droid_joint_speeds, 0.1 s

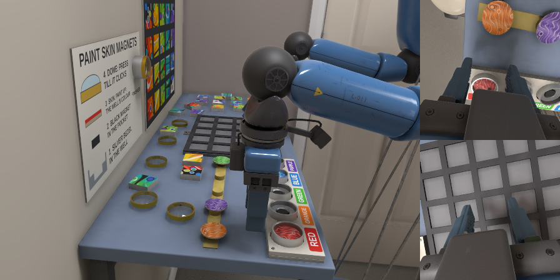R joints 0 -18 122 -3 -72 5, 435 -228 75, 52 -5 -85, -10 -100 0, 53. L joints 5 7 98 0 -105 -11, 477 250 50, 0 0 -100, -10 -99 0, 53. Torso joints 745. Base. Camera 568 732 362, -3 -93 -36, -100 1 4

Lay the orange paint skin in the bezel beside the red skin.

[0.00, -0.02, 0.02, 0.00, 0.00, 0.00, 0.44, -0.07, 0.43, -0.65, 0.00, 0.23, 0.07, 0.44, 0.000, 0.000, 0.000, 0.00]
